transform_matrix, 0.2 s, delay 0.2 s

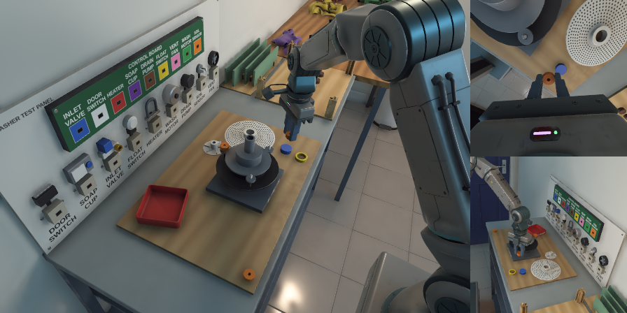R 493 -333 959, 1 0 -100, 78 -63 0, 25. Base. Camera 275 358 1527, 36 -63 -69, -85 -53 4
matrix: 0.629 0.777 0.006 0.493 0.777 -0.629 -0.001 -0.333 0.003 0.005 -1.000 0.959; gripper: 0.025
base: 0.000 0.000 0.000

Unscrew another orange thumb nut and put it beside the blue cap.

matrix: 0.860 0.510 0.002 0.488 0.510 -0.860 -0.006 -0.421 -0.001 0.006 -1.000 0.906; gripper: 0.000
